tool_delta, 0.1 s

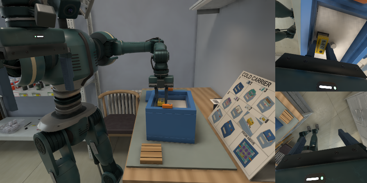R -191 96 316, 0 100 0, -49 0 -87, 110. L 100 292 747, 0 100 0, 98 0 -20, 31. Base. Camera 445, -2 31 95, 100 5 0

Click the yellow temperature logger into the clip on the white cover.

L501500504500501499469 B500500500
